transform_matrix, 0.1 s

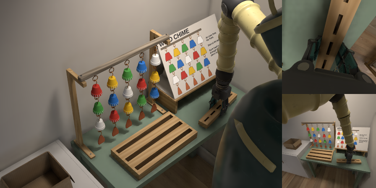R 684 -464 35, 0 0 -100, -96 -28 0, 50. Camera -308 685 1403, 63 -42 -66, -55 -83 1
matrix: 0.283 -0.959 -0.002 0.684 -0.959 -0.283 -0.002 -0.464 0.001 0.002 -1.000 0.035; gripper: 0.050

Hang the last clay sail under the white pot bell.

matrix: 0.333 -0.943 -0.014 0.677 -0.943 -0.333 -0.004 -0.464 -0.001 0.015 -1.000 0.036; gripper: 0.038
